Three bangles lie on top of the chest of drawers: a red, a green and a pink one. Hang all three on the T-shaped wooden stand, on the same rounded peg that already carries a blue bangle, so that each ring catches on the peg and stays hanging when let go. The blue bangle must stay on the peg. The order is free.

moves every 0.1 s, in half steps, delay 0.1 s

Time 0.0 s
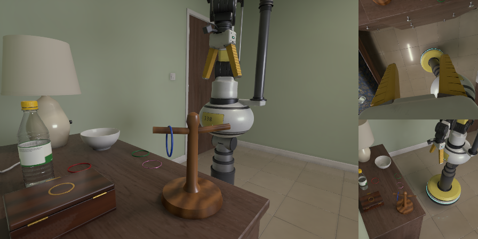C510 R540493430500600500427500569111e567383525

hold
R500504500
R500518500e500518500
R500534500e500536500
R500548500e500546498
R500554500e498544493
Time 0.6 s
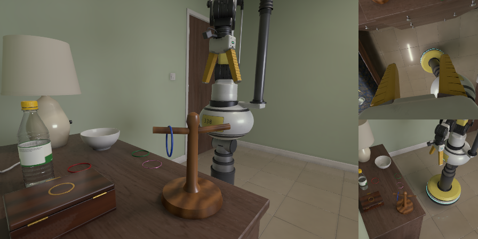C510 R540500430500600500427500569111e567389525

R500552500e499544496
R500542500e500542500
R500540500e500542502
R500538500e501542502
R500526500e502540509
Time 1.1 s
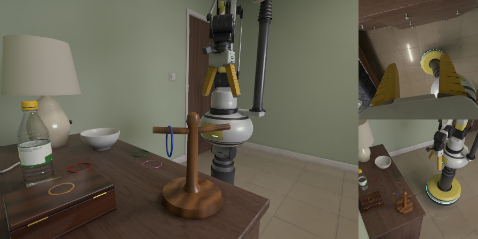C510 R540512430500600500427500569111e567400524

hold
R500502500
hold
hold
hold
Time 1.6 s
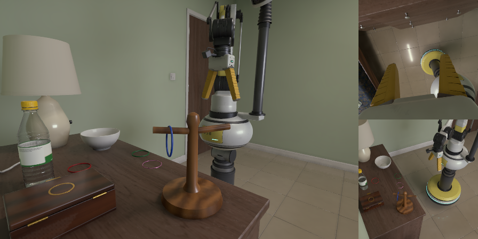C510 R540513430500600500427500569111e567403525

R477506494500496500460
R450514485500492500460
R425522477500490502460
R414526474498488501500
R406532472498488501460
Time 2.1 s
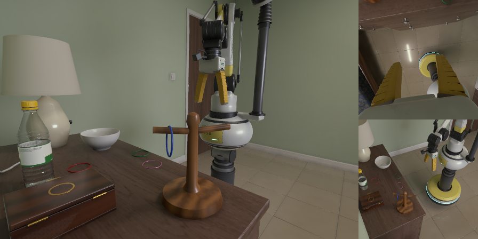C510 R526518426500600499422500563072e562405516

R406534472499490504464
R408536473499492504500
R410536473500492502500
R408538473500492502500
R410540473499494504500
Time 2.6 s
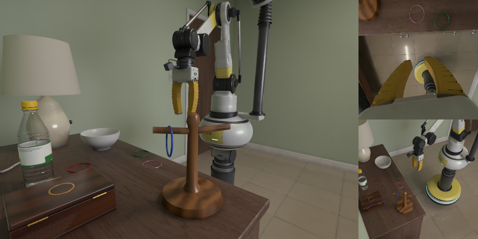C510 R501527418500600499417501556036e550412501

R412540474499494504500
R408542473500494502500
R410542471
R412544474500496502500
R412548474500494502500
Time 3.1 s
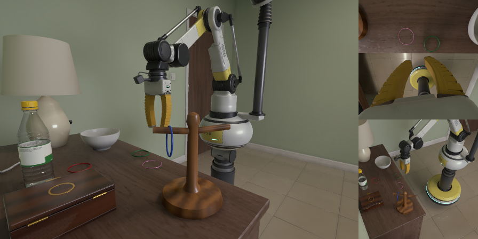C510 R477539411499600499415500553036e535423488

R416550475500494502500
R427546478500496502500
R442542483500496502500
R462538488
R479532493500498500500
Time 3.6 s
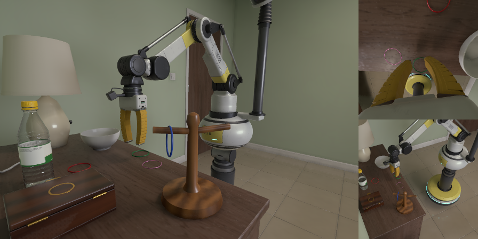C510 R459551406499600499413500549036e522438480

R492516498
hold
hold
R500500500
R500504500
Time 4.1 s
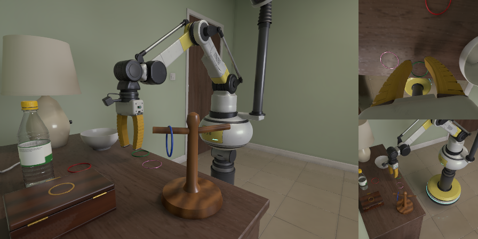C510 R458553406500600499413500548036e521439479

R504522499498498501500
R508540500
R506540500
R502528499
R502520500
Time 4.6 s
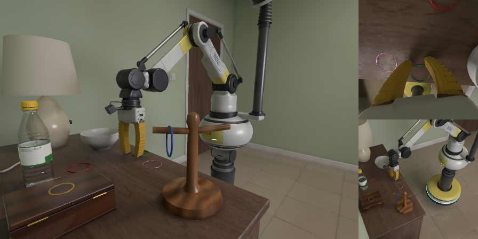C510 R459561406499600498412500548036e520442477

R500514500
hold
hold
R506504510500498500500
R512504519500494500500
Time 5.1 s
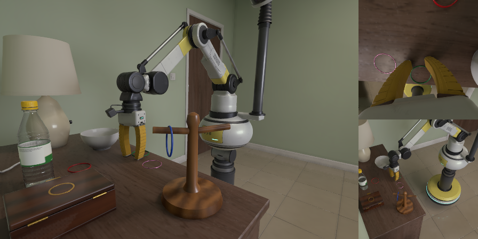C510 R459562406499600498412500547036e520442477

R521504532498488501500
R525504539495482503500
R522504536496482501500
R514504526498488500500
R508504516
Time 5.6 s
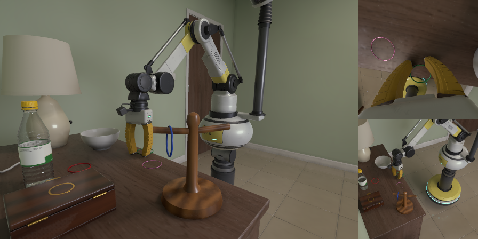C510 R464562413498600495406500535036e522436481

R505504512500498500500
hold
hold
R500488500497494505500
R500474502493488511476
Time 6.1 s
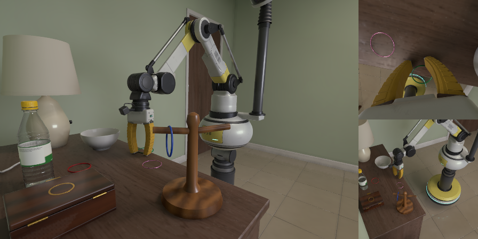C510 R465561414497600494405499533036e523435482

R511476523492484516500
R522488545489482520500
R529496557486480521500
R527498556489474520500
R516500533501444519500
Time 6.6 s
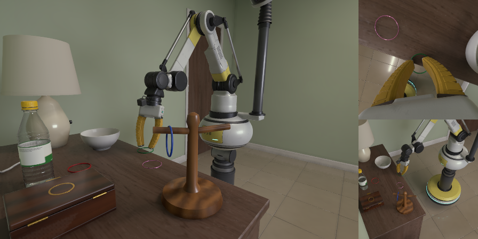C510 R470558425482597481402485516013e530424491

R505502512516414520500
R500502500522400520500
R502502500520402519500
R507506514509432521500
R513514524497462522500
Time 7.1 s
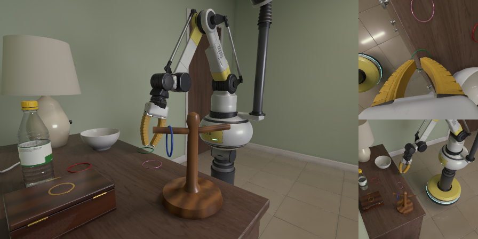C510 R471559427479595479425470441013e531423492

R510522519489478520500
R502532507489482518500
R498534500
R500528500497498503500
R500516500
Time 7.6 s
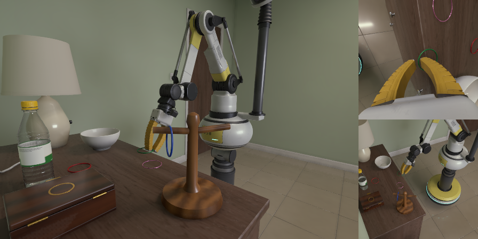C510 R472566430471590469438457434013e528426489

hold
hold
hold
R500500500502500499487
hold
R500500500500500500500
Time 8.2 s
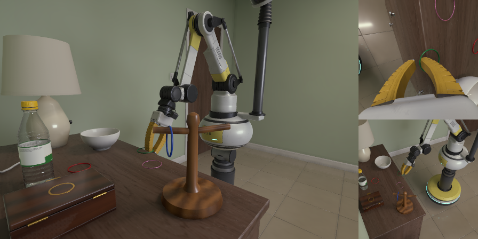C510 R472567430471591469438458434013e528427489

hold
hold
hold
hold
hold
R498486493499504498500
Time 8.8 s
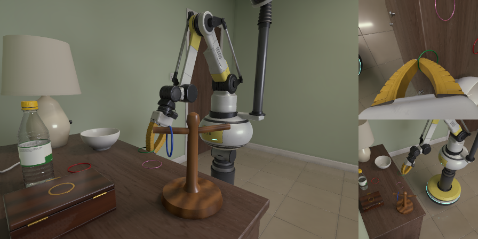C510 R472567430471591469438458434000e528427489

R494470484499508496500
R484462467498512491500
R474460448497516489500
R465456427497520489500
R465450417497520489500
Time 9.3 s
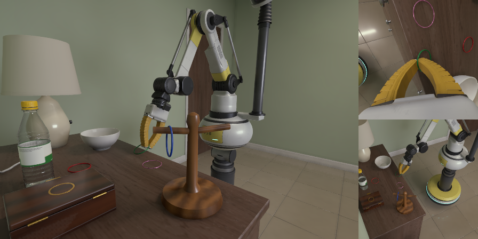C510 R467557419475592471426462444003e531424490

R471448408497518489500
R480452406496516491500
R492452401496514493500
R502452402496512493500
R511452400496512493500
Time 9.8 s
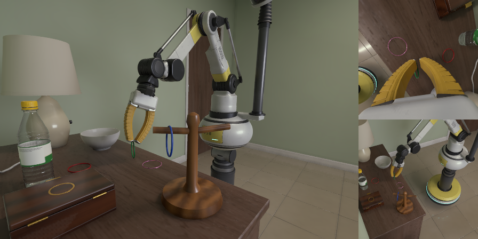C510 R463543393480594474416470456007e531428484

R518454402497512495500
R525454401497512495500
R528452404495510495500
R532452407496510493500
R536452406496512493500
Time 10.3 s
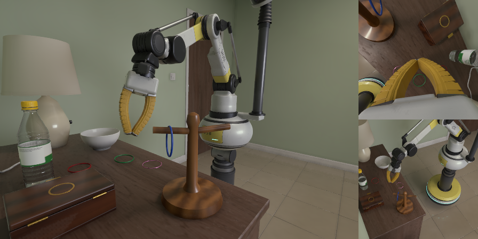C510 R469530367483595475409475466000e534435474

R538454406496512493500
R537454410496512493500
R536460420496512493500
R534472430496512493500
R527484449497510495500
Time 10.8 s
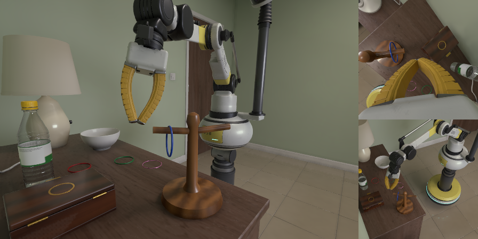C510 R479518345487596475404482477000e535450461

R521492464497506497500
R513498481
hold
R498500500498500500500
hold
